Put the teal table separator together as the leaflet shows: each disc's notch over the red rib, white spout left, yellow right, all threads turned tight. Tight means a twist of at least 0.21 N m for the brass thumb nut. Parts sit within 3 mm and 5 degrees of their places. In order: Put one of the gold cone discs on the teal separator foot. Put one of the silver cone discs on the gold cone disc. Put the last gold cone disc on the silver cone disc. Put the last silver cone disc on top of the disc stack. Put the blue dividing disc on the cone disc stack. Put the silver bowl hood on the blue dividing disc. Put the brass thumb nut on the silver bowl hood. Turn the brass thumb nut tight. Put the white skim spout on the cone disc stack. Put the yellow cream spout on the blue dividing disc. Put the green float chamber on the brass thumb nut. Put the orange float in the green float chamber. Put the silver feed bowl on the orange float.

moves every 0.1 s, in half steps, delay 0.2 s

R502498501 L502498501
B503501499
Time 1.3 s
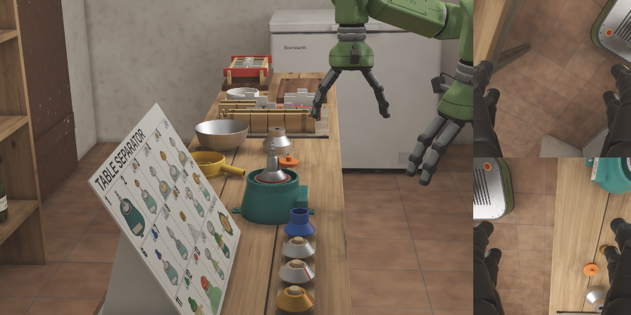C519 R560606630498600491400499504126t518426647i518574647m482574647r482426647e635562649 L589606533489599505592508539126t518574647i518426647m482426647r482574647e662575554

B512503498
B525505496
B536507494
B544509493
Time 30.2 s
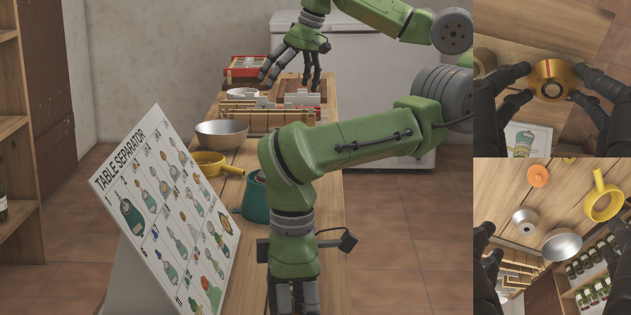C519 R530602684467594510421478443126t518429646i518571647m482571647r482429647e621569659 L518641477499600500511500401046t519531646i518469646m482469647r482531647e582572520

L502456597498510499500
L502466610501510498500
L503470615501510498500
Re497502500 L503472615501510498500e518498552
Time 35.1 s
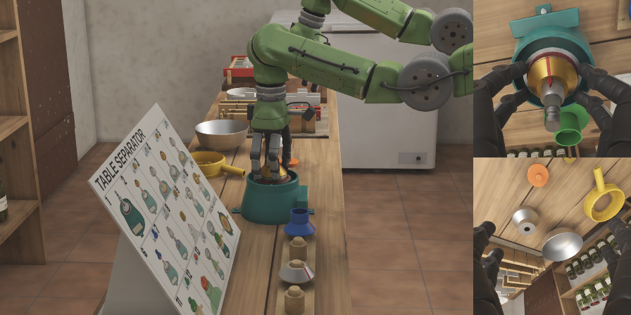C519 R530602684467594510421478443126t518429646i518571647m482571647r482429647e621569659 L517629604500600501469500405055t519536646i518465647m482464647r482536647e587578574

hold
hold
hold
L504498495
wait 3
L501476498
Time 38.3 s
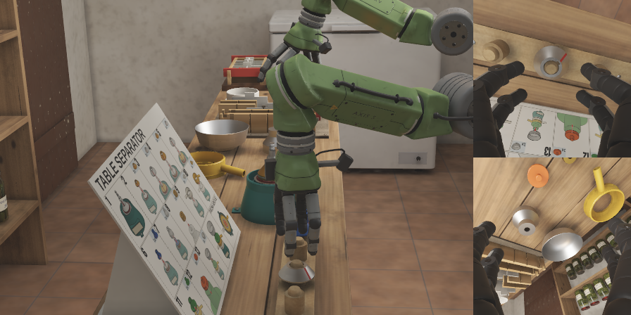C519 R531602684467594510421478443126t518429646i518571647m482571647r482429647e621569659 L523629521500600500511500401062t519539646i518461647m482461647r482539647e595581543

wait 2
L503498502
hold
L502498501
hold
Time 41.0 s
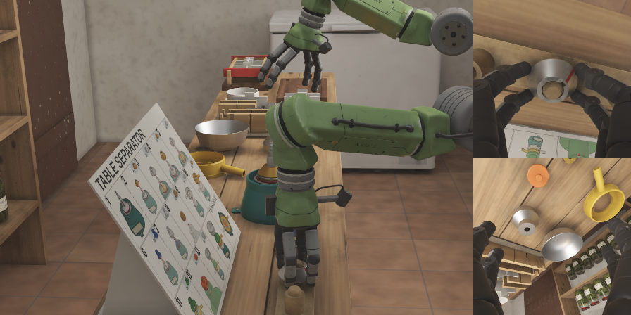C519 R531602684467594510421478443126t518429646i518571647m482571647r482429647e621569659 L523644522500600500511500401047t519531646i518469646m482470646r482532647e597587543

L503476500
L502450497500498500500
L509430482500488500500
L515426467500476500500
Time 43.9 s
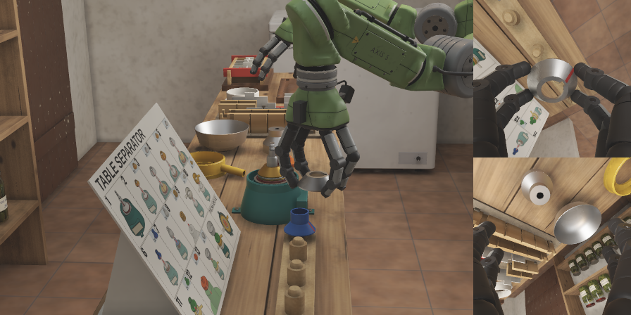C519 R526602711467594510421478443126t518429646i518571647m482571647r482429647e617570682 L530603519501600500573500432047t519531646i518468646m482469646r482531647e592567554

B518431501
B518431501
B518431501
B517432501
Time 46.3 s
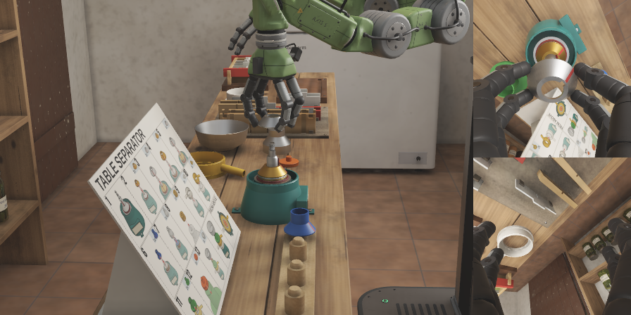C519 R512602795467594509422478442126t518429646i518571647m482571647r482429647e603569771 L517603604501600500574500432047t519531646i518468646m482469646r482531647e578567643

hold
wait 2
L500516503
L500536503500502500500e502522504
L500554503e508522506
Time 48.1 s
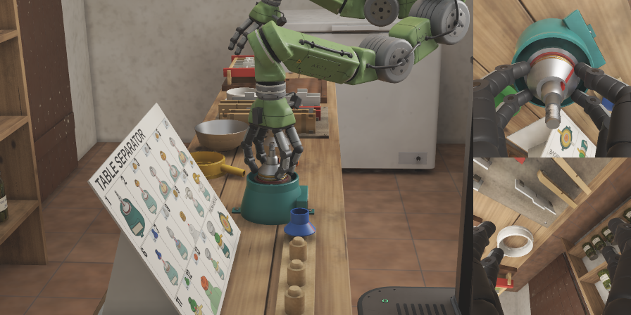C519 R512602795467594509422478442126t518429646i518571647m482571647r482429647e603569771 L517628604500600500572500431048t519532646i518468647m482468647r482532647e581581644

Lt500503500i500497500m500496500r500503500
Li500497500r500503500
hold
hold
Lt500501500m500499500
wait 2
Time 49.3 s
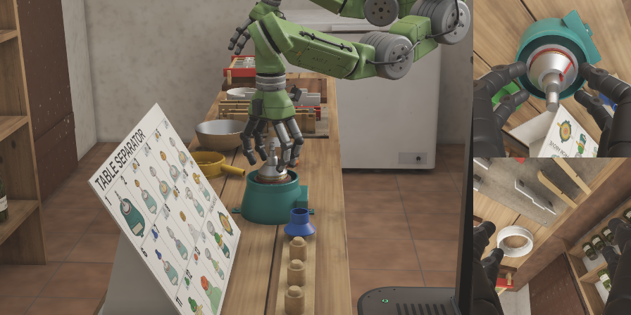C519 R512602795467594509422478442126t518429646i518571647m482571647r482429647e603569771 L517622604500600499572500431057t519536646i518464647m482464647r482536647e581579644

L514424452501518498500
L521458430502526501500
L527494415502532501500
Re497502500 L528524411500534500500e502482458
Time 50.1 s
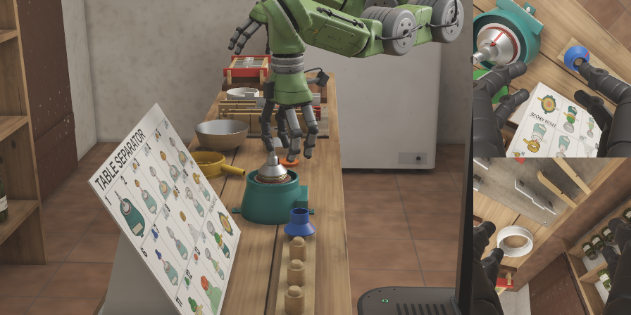C519 R512602795467594509422478442126t518429646i518571647m482571647r482429647e603570771 L524612578501600501545501411057t519536646i518464647m482464647r482536647e579564631

L512568461497514500500t500503500i500497500m500497500r500503500
L508558483499508502500
L504540495
L502520501
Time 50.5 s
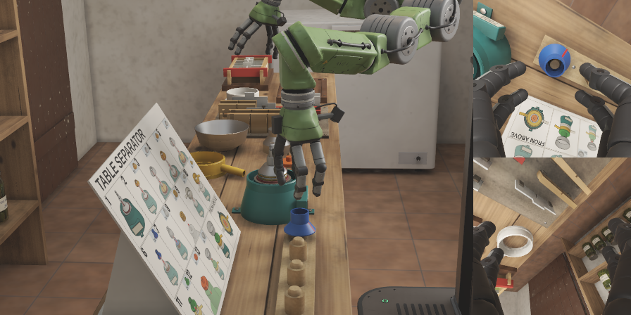C519 R512602795467594509422478442126t518429646i518571647m482571647r482429647e603570771 L527625567501600501532501405060t519538646i518462647m482462647r482538647e578567624

hold
hold
L503498502
L503502502
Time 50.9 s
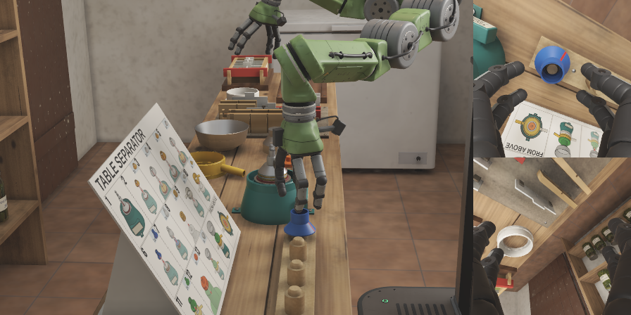C519 R512602795467594509422478442126t518429646i518571647m482571647r482429647e603570771 L528629566500600501531501405063t519539646i518461646m482461646r482539647e579569624

L503522502497500500500
L502544501
L502558501
L502558501
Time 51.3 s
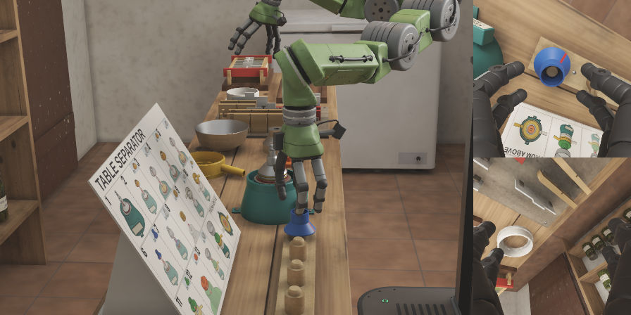C519 R512602795467594509422478442126t518429646i518571647m482571647r482429647e603570771 L528632567500600500531500405063t519539646i518461646m482461646r482539647e579570624

L503544502
L503528502
L503512502
L502502501
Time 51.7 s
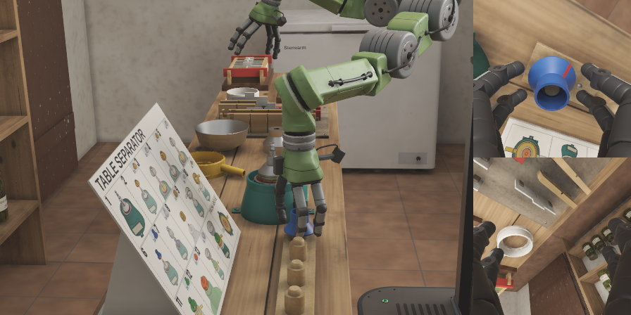C519 R512602795467594509422478442126t518429646i518571647m482571647r482429647e603570771 L528643566500600500531500405063t519539646i518461646m482461646r482539647e579574624

hold
Lt500497500i500503500m500503500r500497500
Lt500492500i500508500m500508500r500492500
Lt500488500i500512500m500512500r500488500
Lt500488500i500512500m500512500r500488500
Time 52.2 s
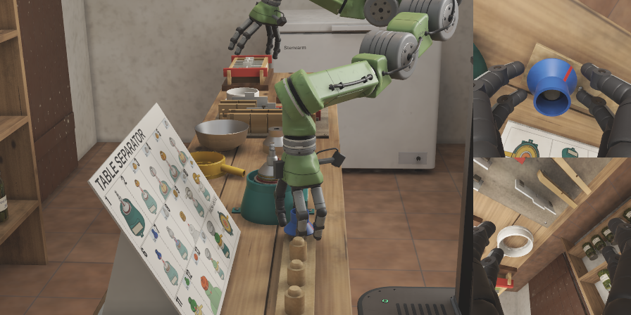C519 R512602795467594509422478442126t518429646i518571647m482571647r482429647e603570771 L528644566500600500531500405062t519539646i518461647m482461647r482539647e579575624

Lt500498500i500504499m500504499r500495499
Lt500499500i500504499m500504499r500496499
Lt500499499
hold
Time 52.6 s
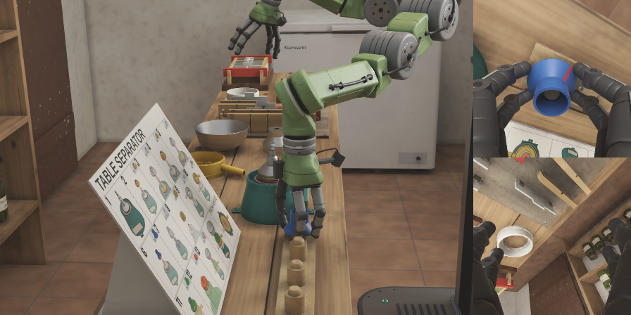C519 R512602795467594509422478442126t518429646i518571647m482571647r482429647e603570771 L528644566500600500531500405045t519530647i518469647m482469647r482530647e579575624

hold
L503474502
L502448504
L500420507
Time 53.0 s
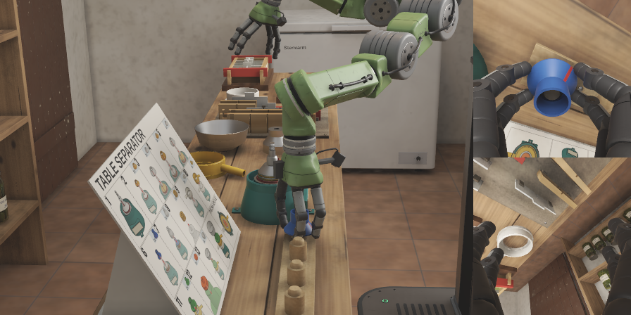C519 R512602795467594509422478442126t518429646i518571647m482571647r482429647e603570771 L528644566500600500531500405046t519531646i518469647m482469647r482531647e579575624

L498404513500498500500
L495396529500492500500
L490400546500488500500
L485414566501482498500
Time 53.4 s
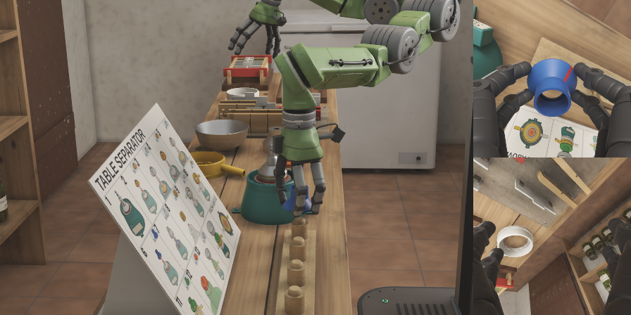C519 R512602795467594509422478442126t518429646i518571647m482571647r482429647e603570771 L527630568500600499532499405046t519531646i518469647m482469647r482531647e579571625

L480430583503478500500
L474448596503474500500
L474462603501472498500
L474472603501472498500
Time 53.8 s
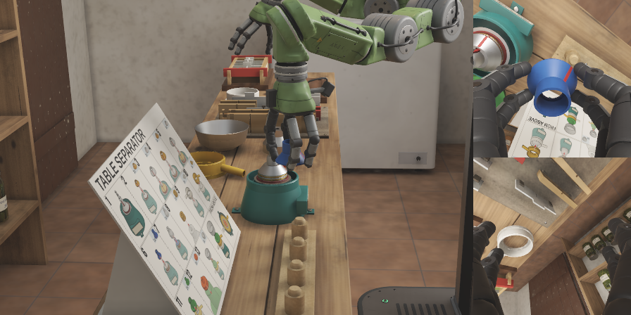C519 R512602795467594509422478442126t518429646i518571647m482571647r482429647e603570771 L524612580499600499543499410046t519531646i518469647m482469647r482531647e579567632

L477482593503474500500
L484502563503482500500
L493522532
L499520512
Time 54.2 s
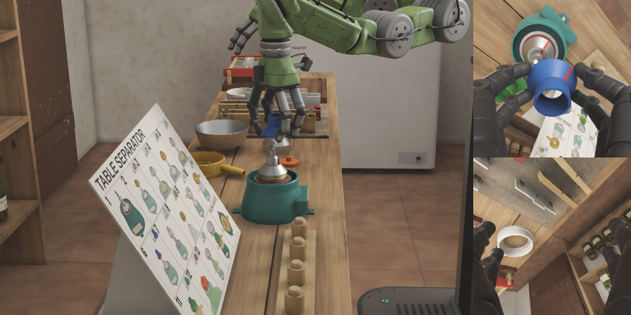C519 R512602795467594509422478442126t518429646i518571647m482571647r482429647e603570771 L518606600500600499560499420046t519531646i518469647m482469647r482531647e579567642

L500508503
Le506478505
Le508478503
hold
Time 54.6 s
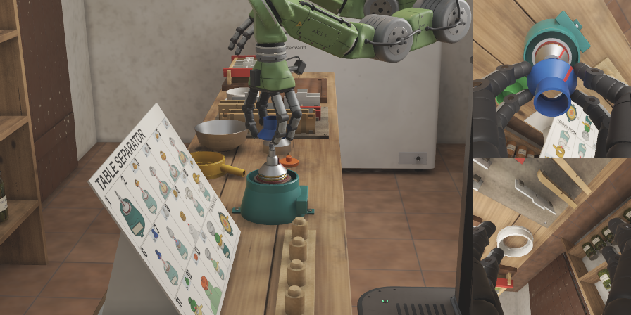C519 R512602795467594509422478442126t518429646i518571647m482571647r482429647e603570771 L517609604500600500563500422046t519531646i518469647m482469647r482531647e579570643

L503498502
L502500501
L502514501500498500500
L502532501
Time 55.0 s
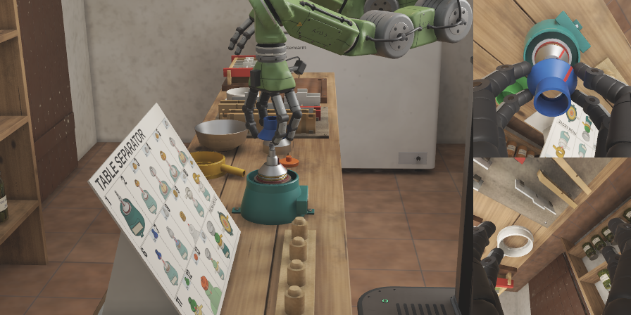C519 R512602795467594509422478442126t518429646i518571647m482571647r482429647e603570771 L517609604500600500562500422046t519531646i518469647m482469647r482531647e580567644

L502550501
L502556501499500502500
Re497502500 L502554501e506524505
L502544501
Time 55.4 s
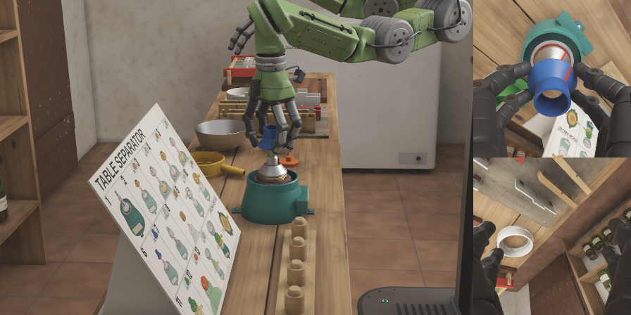C519 R512602795467594509422478442126t518429646i518571647m482571647r482429647e603570771 L517616604500600500563500422046t519531646i518469647m482469647r482531647e580571644

L502532501
L503522502i500503499m500503499r500497499
L502510501t500499500i500501500m500501500r500499500
Lt500501500i500499500m500499500r500501500
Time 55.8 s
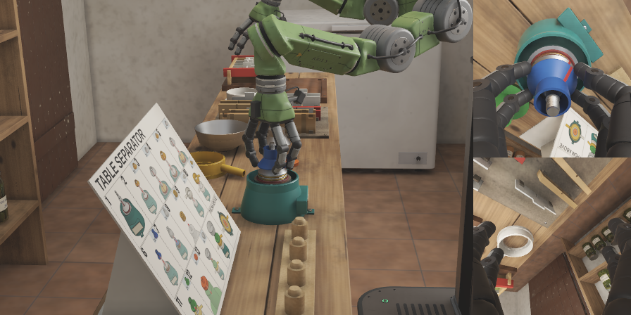C519 R512602795467594509422478442126t518429646i518571647m482571647r482429647e603570771 L517626604500600500563500422046t519531646i518469647m482469647r482531647e581576645

L502498501t500502500i500498500m500498500r500501500
Lt500502500i500498500m500498500r500502500
Lt500503500i500497500m500497500r500503500
Lt500503500i500496500m500496500r500504500
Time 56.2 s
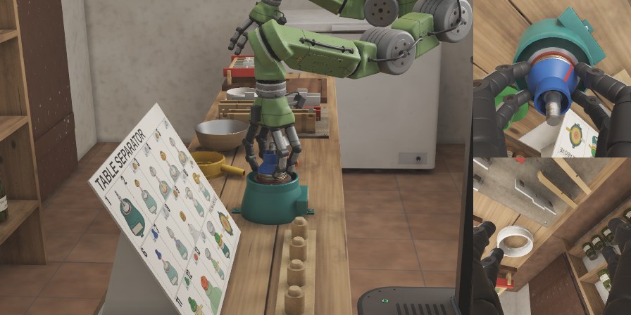C519 R512602795467594509422478442126t518429646i518571647m482571647r482429647e603570771 L517627604500600500563500423048t519532646i518468647m482468647r482532647e582577645

hold
hold
Lt500501500
hold
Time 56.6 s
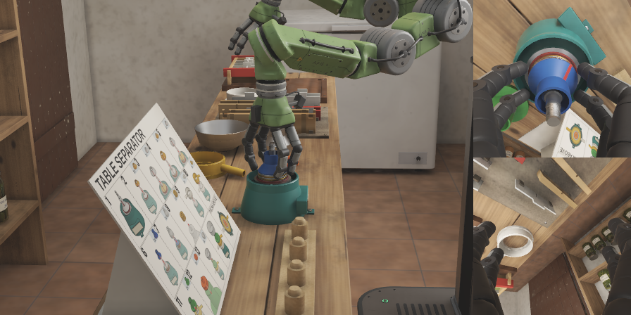C519 R512602795467594509422478442126t518429646i518571647m482571647r482429647e603570771 L517627604500600500563500422056t519536646i518464647m482464646r482536647e582577645

hold
L503498500
Lt500497500i500503500m500503500r500497500
Lt500492500i500508500m500508500r500491500
Lt500498500i500502500m500502500r500498500
Lt500496500i500506499m500506499r500494499
Li500505499m500506499r500495499
Lt500496499
Lr500495499
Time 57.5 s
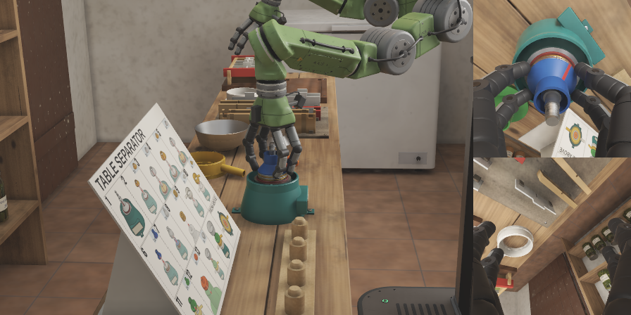C519 R512602795467594509422478442126t518429646i518571647m482571647r482429647e603570771 L517627604500600500563500422048t519532646i518468646m482468646r482532647e582577645

L504498501500504500500
L504496501500510500500i500504499
L503498500500512500500
L502500501500510500500t500499500i500503500m500503500r500497500
Li500500501m500501500r500500501
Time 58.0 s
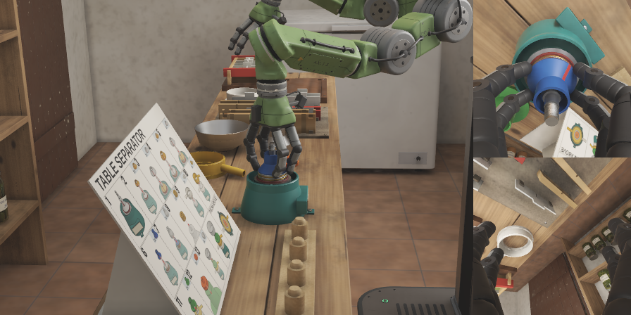C519 R512602795467594509422478442126t518429646i518571647m482571647r482429647e603570771 L517627604500600500561500420044t519530646i518470646m482470646r482530646e582576645

Lt500501500i500498500m500498500r500502500
Lt500502500i500497500m500497500r500502500
Lt500503500i500497500m500497500r500503500
Lt500504500i500497500m500497500r500503500
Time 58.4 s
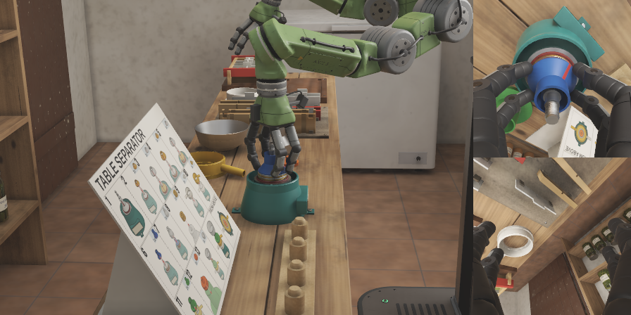C519 R512602795467594509422478442126t518429646i518571647m482571647r482429647e603570771 L517627604500600500557500418044t519530646i518470646m482470646r482530647e582576645

Lt500504500i500496500m500496500r500504500
Lr500504500
hold
Lt500501500
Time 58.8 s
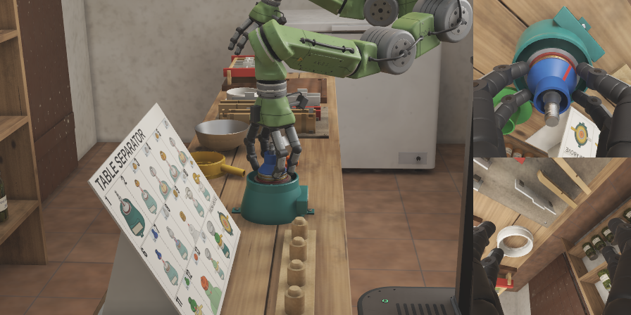C519 R512602795467594509422478442126t518429646i518571647m482571647r482429647e603570771 L517627604500600500557500418054t519535646i518465646m482465646r482534646e582576645

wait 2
L502476501
L502448501t500501500
L502420507500502500500t500501500
L504404518500504500500t500501500
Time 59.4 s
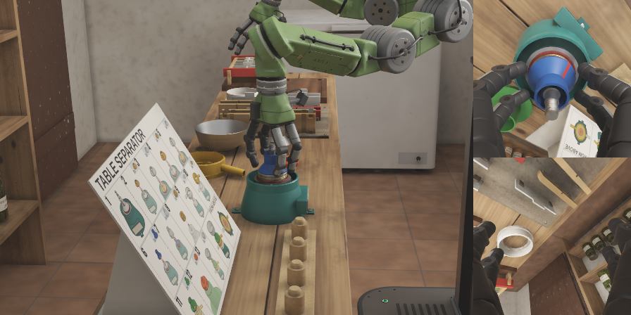C519 R512602795467594509422478442126t518429646i518571647m482571647r482429647e603570771 L517624604500600500557500418055t519536646i518464646m482464646r482536646e582576645

L506408545500510500500t500500501
L508424572501518498500
L509462594501524498500
L509494607501528498500t500501500i500498500m500498500r500502500
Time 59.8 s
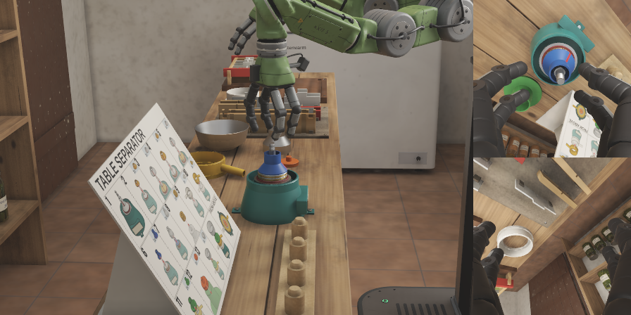C519 R512602795467594509422478442126t518429646i518571647m482571647r482429647e603570771 L517606610499600499553500415056t519536646i518464646m482464646r482536646e582567646

L511520614501528498500
L511530611501528498500t500503500i500497500m500497500r500503500
L510536608501528498500
L510536608501528498500t500503500i500497500m500497500r500502500
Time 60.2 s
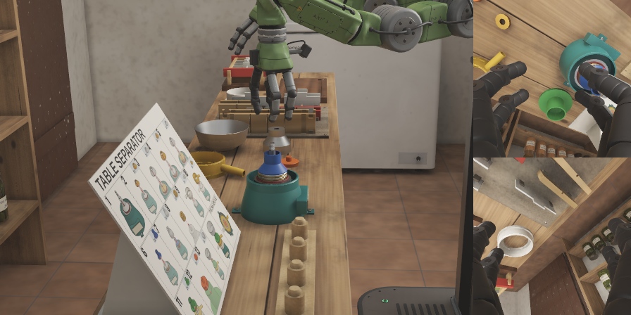C519 R512602795467594509422478442126t518429646i518571647m482571647r482429647e602570771 L519606632500600499535499407058t519537647i518463646m482463646r482537646e587566655

L510536608503528500500i500497500m500497500r500503500
L512536607503528500500t500502500
L512534607503526500500t500503500i500497500m500497500r500503500
L510534608502526501500
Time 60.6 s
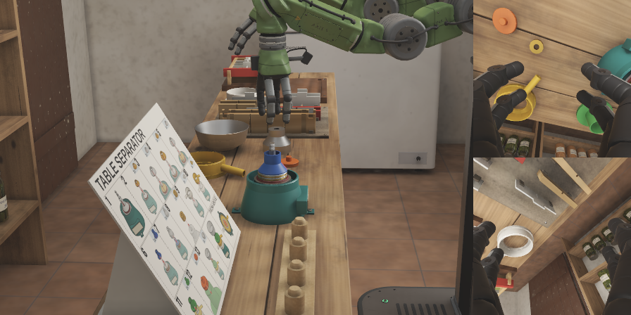C519 R512602795467594509422478442126t518429646i518571647m482571647r482429647e602570771 L520613655500600499516499401064t519540647i518460646m482460646r482540646e593572663

L509534607502528501500t500503500i500497500m500497500r500503500
L512534607501528498500
L510534606503528500500t500503500i500496500m500496500r500504500
L510534606502526501500
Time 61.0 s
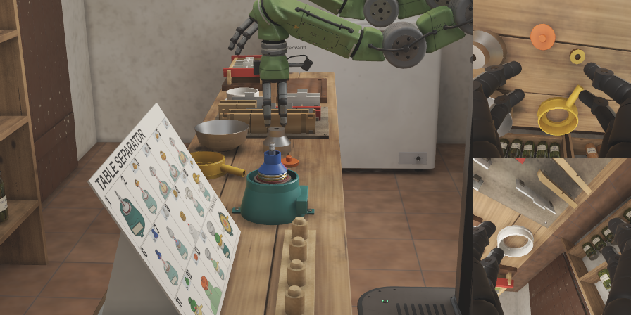C519 R512602795467594509422478442126t518429646i518571647m482571647r482429647e602570771 L522621678500600499496499400070t519543647i518457646m482457646r482543646e595578668

L508532602502526501500t500503500i500496500m500496500r500504500
L510528593503524500500r500502500
L507520570503518500500t500503500i500497500m500497500r500503500
L505514546502512501500
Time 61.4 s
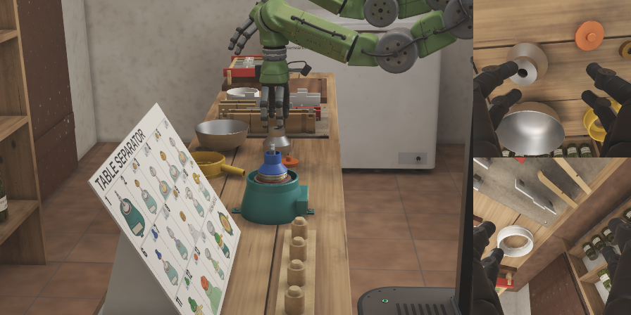C519 R512602795467594509422478442126t518429646i518571647m482571647r482429647e602570771 L523628700500600499477499403077t519546647i518454646m482454646r482546646e594582674

L503506522
hold
hold
hold
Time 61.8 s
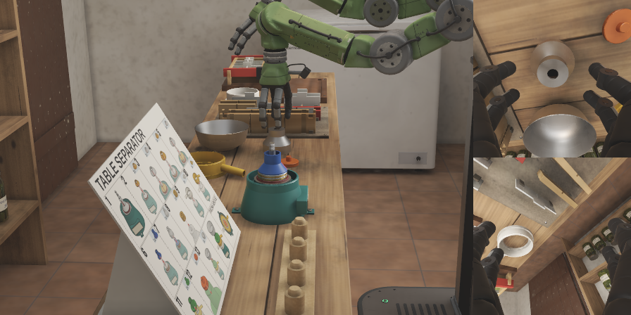C519 R512602795467594509422478442126t518429646i518571647m482571647r482429647e602570771 L524631708500600499470499405081t519548647i518452646m482452646r482548646e592583677

hold
hold
L501500498
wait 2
L501498498
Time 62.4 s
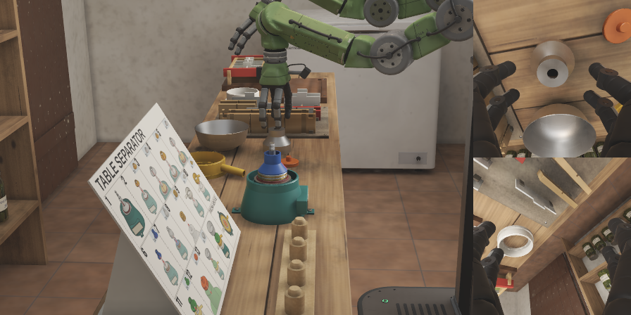C519 R512602795467594509422478442126t518429646i518571647m482571647r482429647e602570771 L524631708500600500470500405081t519549647i518451646m482451646r482549646e593584677

hold
L501502498
L502516497
L504532498
L504548498
L503556500502502501500
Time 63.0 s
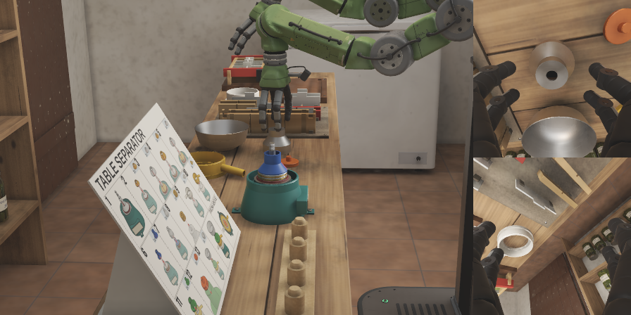C519 R512602795467594509422478442126t518429646i518571647m482571647r482429647e603570771 L524633708500600500470500405081t519549647i518451646m482451646r482549646e593584677

L503552500
L501540498
L501528498
L501518498
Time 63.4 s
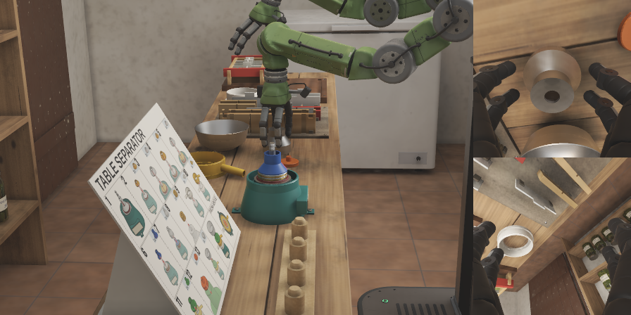C519 R512602795467594509422478442126t518429646i518571647m482571647r482429647e602570771 L524644708500600500469500405081t519549647i518451646m482451646r482549646e594589676

L503508500
hold
L503500500
Lt499496500i500504500m500504500r500497500
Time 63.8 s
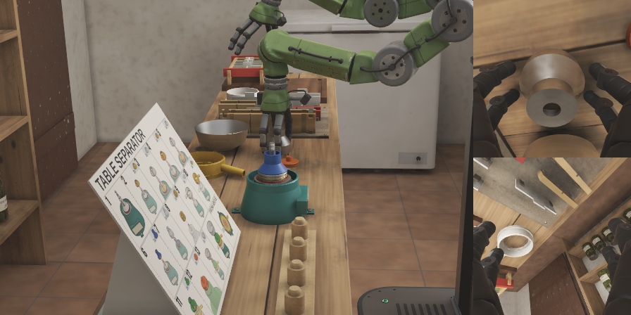C519 R512602795467594509422478442126t518429646i518571647m482571647r482429647e603570771 L524648708500600500469500405081t519549647i518451646m482451646r482549646e594590676

Lt499491500i500509500m500509500r500491500
Lt500488500i500513500m500513500r500488500
Lt500490500i500511500m500511500r500488500
Lt500496500i500505500m500505500r500495500
Lt500499500
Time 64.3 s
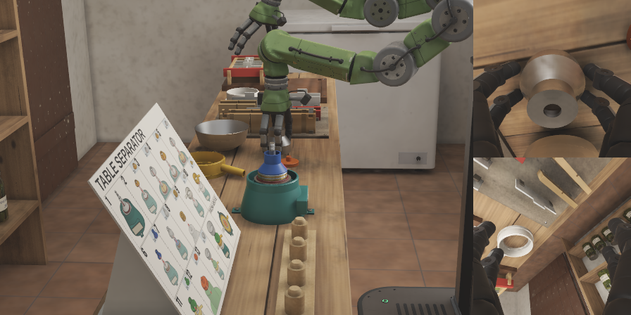C519 R512602795467594509422478442126t518429646i518571647m482571647r482429647e602570771 L524648708500600500469500405066t518541647i518459646m482459646r482541646e594590676

Lt500494499i500510499m500510499r500491499
Lt500489498i500516498m500516498r500484498
Lt500487498i500518497m500518497r500482497
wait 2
L502478497
L502456491500498500500
L498446463500492500500
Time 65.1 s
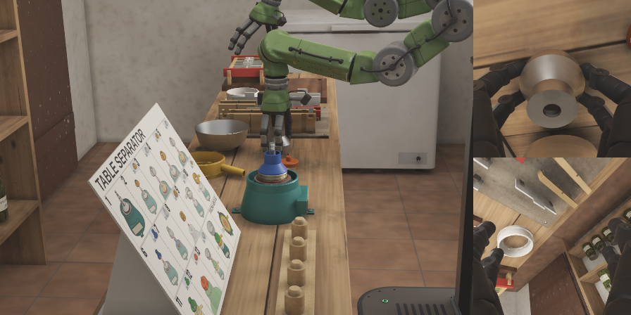C519 R512602795467594509422478442126t518429646i518571647m482571647r482429647e602570771 L524648708500600500469500405059t519538647i518462646m482462646r482537647e594590676

L494448432500484500500
L493454410500478500500
L492458401498476499500
L495462398498476499500
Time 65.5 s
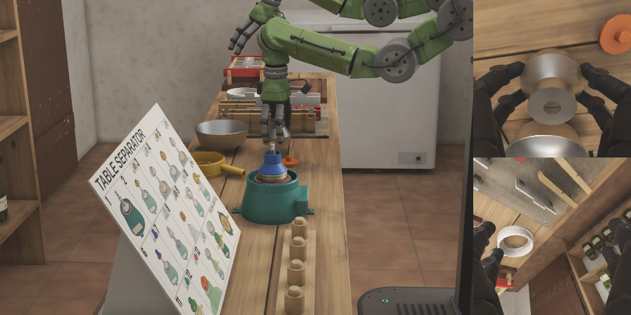C519 R512602795467594509422478442126t518429646i518571647m482571647r482429647e603570771 L524638701500600500474500403059t519537647i518462646m482463646r482537647e595588674

L494462400498478499500
L494462400498478499500
L492462398498476499500
L492462398500476500500
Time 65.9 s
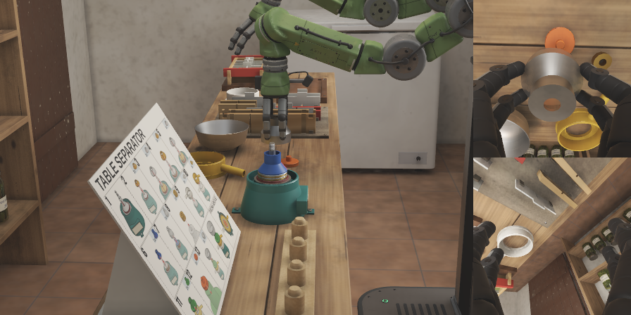C519 R512602795467594509422478442126t518429646i518571647m482571647r482429647e602570771 L522630680500600501491501400059t519537647i518462646m482463646r482537647e597585669

L494462400500476500500
L493462397497476500500
L494462400497476500500
L494460400498476499500
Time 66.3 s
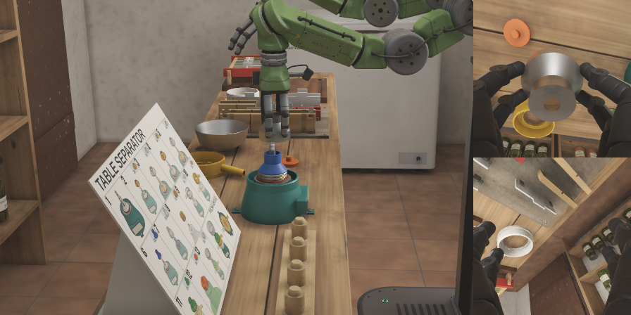C519 R512602795467594509422478442126t518429646i518571647m482571647r482429647e602570771 L521622659500600501508501400059t519537647i518462646m482463646r482537647e595581665

L494460400498478499500
L492460401497478500500
L492462401497476500500
L494460400499476502500
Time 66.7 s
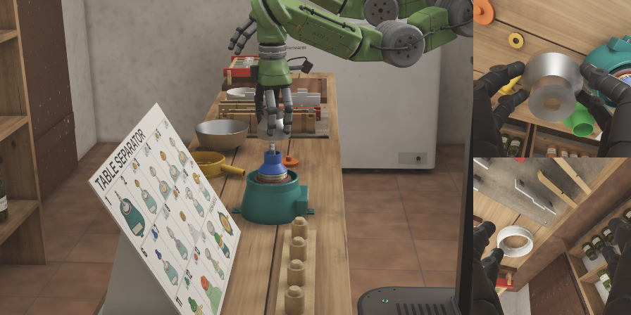C519 R512602795467594509422478442126t518429646i518571647m482571647r482429647e603570771 L519614638500600501525501403059t519537647i518462646m482463646r482537647e589575658

L495460401500478500500
L494466405498478499500
L496476416497480500500
L497498445499486502500
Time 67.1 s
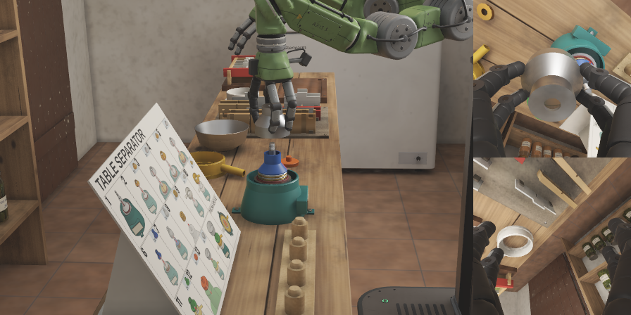C519 R512602795467594509422478442126t518429646i518571647m482571647r482429647e603570771 L518606617500600501541501409059t519537647i518462646m482463646r482537647e583568649

L499516474499494502500
L502516494
hold
L503498502
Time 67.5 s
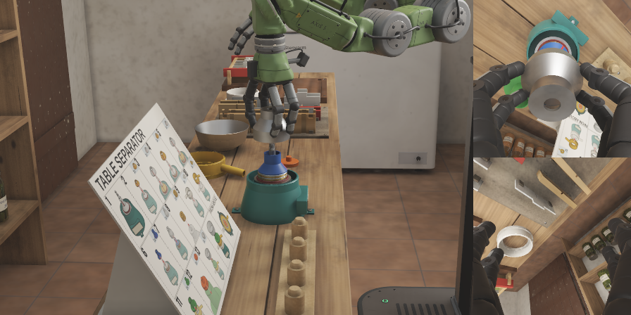C519 R512602795467594509422478442126t518429646i518571647m482571647r482429647e603570771 L516606604500600501550501413059t519537647i518462646m482463646r482537647e579567643

hold
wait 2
L503498502
hold
hold
